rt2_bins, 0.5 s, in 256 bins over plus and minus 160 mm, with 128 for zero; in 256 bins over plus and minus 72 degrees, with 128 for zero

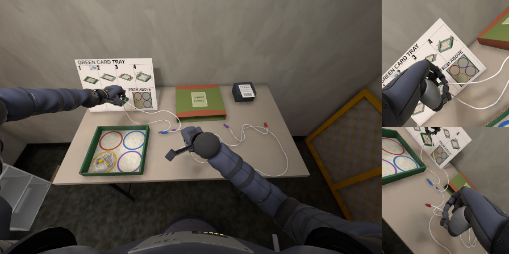R 436 12 977, 5 2 -100, 93 36 6, 0, tips 17 40 107, 19 53 108, 7 45 65, -10 42 57, -21 41 52. L 713 352 960, 26 -5 -96, -95 17 -27, 0, tips 18 -37 107, 19 -51 108, 7 -45 64, -10 -42 57, -22 -41 52. Base. Head 0 54. Camera 123 0 1547, 58 0 -81, 0 -100 0

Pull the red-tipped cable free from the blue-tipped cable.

0 128 168 81 126 132 125 255 128 128 128 128 128 128 128 128 128 128 128 128 128 128 128 130 169 97 130 132 119 255 128 128 128 128 128 128 128 128 128 128 128 128 128 128 128 128 128 128 128 128
